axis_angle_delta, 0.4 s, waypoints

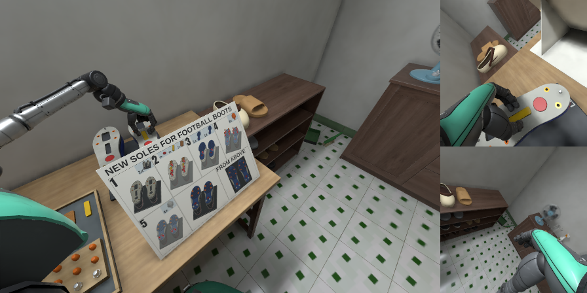R 480 -335 551, 0 0 -100, 100 0 0, 96, tips 15 -12 123, 21 106 124, 4 106 125, -13 107 122, -28 104 102. L 497 489 145, -14 10 -99, -80 58 17, 23, tips 15 -27 125, 23 -65 125, 6 -66 125, -10 -40 65, -21 -39 59. Base. Head 20 39. Camera 127 29 555, 66 27 -70, 34 -94 -4

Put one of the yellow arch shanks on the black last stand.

right position: 0.0 0.0 0.0
left position: 0.1 0.0 0.7; gripper: 2.4; thumb: 0.0 0.0 0.0; index: 0.0 -0.3 0.0; middle: 0.0 0.0 0.0; ring: 0.0 0.0 0.0; little: 0.0 0.0 0.0
base: 0.0 0.0 0.0
